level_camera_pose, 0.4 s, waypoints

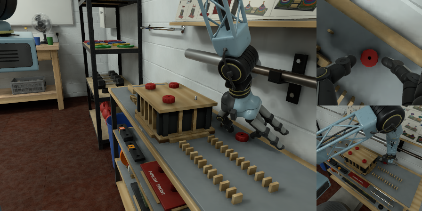R 289 340 721, 28 88 38, 81 0 -59, 54, tips 0 -40 176, 30 123 159, 0 37 178, -30 124 157. Camera 389, 0 33 94, 100 -1 0
R572585430528588538581500441054t500500500i500500500m500500500r500500500

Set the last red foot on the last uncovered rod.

R573588431528588537580499440054t500499500i500502498
